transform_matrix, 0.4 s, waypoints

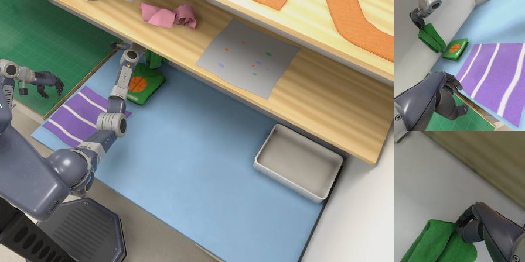R 850 22 1052, 75 9 -66, 65 9 75, 0, tips 14 47 121, 17 60 126, 3 56 125, -13 51 121, -28 52 109. L 411 262 908, 0 0 -100, -82 57 0, 37, tips 14 -21 124, 21 -73 125, 4 -73 125, -13 -73 122, -28 -76 109. Base. Camera -144 -703 2224, 47 21 -86, 50 -87 6
right matrix: -0.128 0.651 0.748 0.850 0.992 0.090 0.091 0.022 -0.008 0.754 -0.657 1.052; gripper: 0.000; thumb: 0.014 0.047 0.121; index: 0.017 0.060 0.126; middle: 0.003 0.056 0.125; ring: -0.013 0.051 0.121; little: -0.028 0.052 0.109
left matrix: -0.566 -0.824 0.005 0.411 -0.824 0.566 0.004 0.262 -0.006 -0.002 -1.000 0.908; gripper: 0.037; thumb: 0.014 -0.021 0.124; index: 0.021 -0.073 0.125; middle: 0.004 -0.073 0.125; ring: -0.013 -0.073 0.122; little: -0.028 -0.076 0.109
base: 0.000 0.000 0.000

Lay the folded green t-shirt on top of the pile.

right matrix: -0.115 0.675 0.729 0.737 0.993 0.078 0.085 0.022 0.000 0.734 -0.679 0.940; thumb: 0.020 0.073 0.106; index: 0.020 0.036 0.116; middle: 0.004 0.046 0.120; little: -0.028 0.053 0.109
left matrix: -0.566 -0.824 0.005 0.411 -0.824 0.566 0.005 0.262 -0.007 -0.002 -1.000 0.908; thumb: 0.015 -0.021 0.124; ring: -0.013 -0.074 0.122
